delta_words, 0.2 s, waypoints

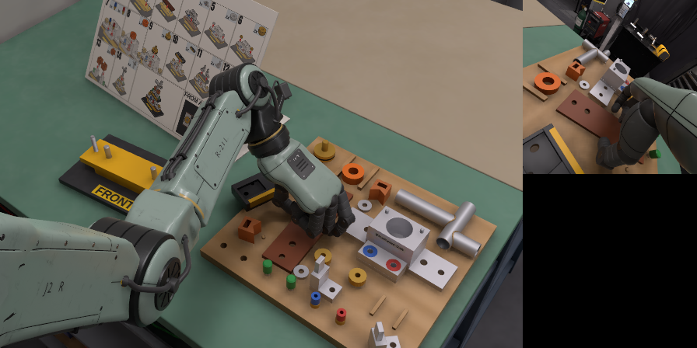R 76 788 638, 0 100 0, 81 0 -59, 36, tips 20 18 136, 20 94 138, 8 53 89, -13 49 79. Base. Camera 819, 0 73 69, 100 1 0

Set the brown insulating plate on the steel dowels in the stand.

R down 2 tipaway 0 close 1t499500499i500500500m500500500r500500500 B500500500
